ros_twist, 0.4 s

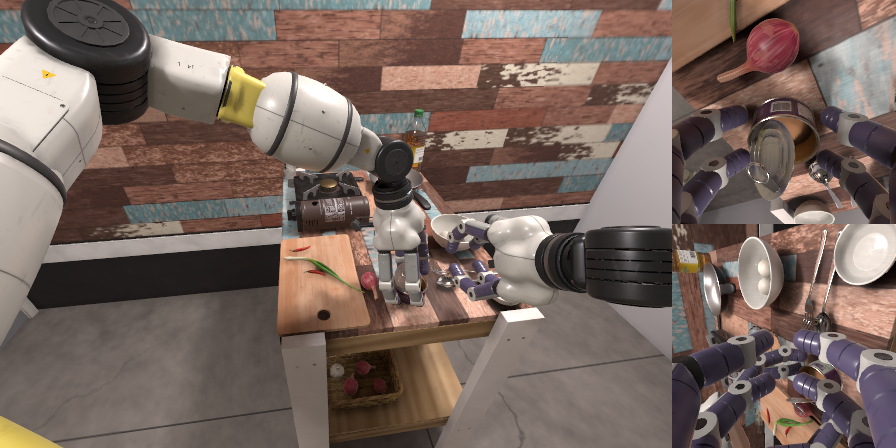R 740 -97 999, 68 37 -63, -55 -31 -78, 22, tips 29 -24 234, 29 24 234, -29 24 234, -29 -23 234. L 731 17 890, -1 -28 -96, 100 -2 0, 85, tips 29 55 235, 29 -55 235, -29 -55 235, -29 55 235. Camera 154 27 1456, 78 25 -58, 31 -95 0

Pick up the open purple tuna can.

right_twist: {linear: {x: 0.000, y: 0.000, z: 0.000}, angular: {x: 0.00, y: 0.00, z: 0.00}}
right_gripper: {position: 0.022}
right_thumb: {thumb_x: 0.000, thumb_y: 0.000, thumb_z: 0.000}
right_index: {index_x: 0.000, index_y: 0.000, index_z: 0.000}
right_middle: {middle_x: 0.000, middle_y: 0.000, middle_z: 0.000}
right_ring: {ring_x: 0.000, ring_y: 0.000, ring_z: 0.000}
left_twist: {linear: {x: 0.000, y: 0.000, z: -0.004}, angular: {x: 0.00, y: 0.00, z: 0.00}}
left_gripper: {position: 0.081}
left_thumb: {thumb_x: 0.000, thumb_y: -0.010, thumb_z: 0.000}
left_index: {index_x: 0.000, index_y: 0.009, index_z: 0.000}
left_middle: {middle_x: 0.000, middle_y: 0.009, middle_z: 0.000}
left_ring: {ring_x: 0.000, ring_y: -0.009, ring_z: 0.000}
